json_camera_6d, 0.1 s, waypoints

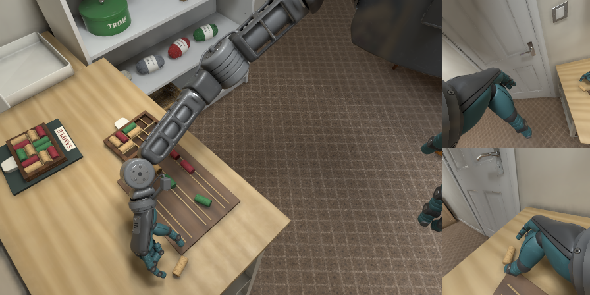R -123 267 755, 57 68 46, -45 73 -51, 44, tips 15 6 125, 15 87 125, 7 43 74, -10 40 66. L 277 44 411, -11 56 82, 35 -75 56, 96, tips 15 12 123, 21 -106 124, 4 -106 125, -13 -107 122. Base. Camera 817, -1 -58 -82
{"right": {"position": [-0.123, 0.267, 0.755], "rotation": [0.683, -0.089, -0.725, -0.451, 0.729, -0.514], "gripper": 0.044, "thumb": [0.015, 0.006, 0.125], "index": [0.015, 0.087, 0.125], "middle": [0.007, 0.043, 0.074], "ring": [-0.010, 0.040, 0.066]}, "left": {"position": [0.277, 0.044, 0.411], "rotation": [-0.930, -0.350, 0.111, 0.349, -0.748, 0.564], "gripper": 0.096, "thumb": [0.015, 0.012, 0.123], "index": [0.021, -0.106, 0.124], "middle": [0.004, -0.106, 0.125], "ring": [-0.013, -0.107, 0.122]}, "base": [0.000, 0.000, 0.000]}

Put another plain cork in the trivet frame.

{"right": {"position": [-0.120, 0.272, 0.758], "rotation": [0.683, -0.088, -0.725, -0.452, 0.728, -0.515], "gripper": 0.040, "thumb": [0.015, 0.010, 0.125], "index": [0.015, 0.082, 0.125], "middle": [0.007, 0.044, 0.073], "ring": [-0.010, 0.040, 0.066]}, "left": {"position": [0.277, 0.044, 0.412], "rotation": [-0.930, -0.350, 0.111, 0.349, -0.748, 0.564], "gripper": 0.096, "thumb": [0.015, 0.012, 0.123], "index": [0.021, -0.106, 0.124], "middle": [0.004, -0.106, 0.125], "ring": [-0.013, -0.107, 0.122]}, "base": [0.000, 0.000, 0.000]}
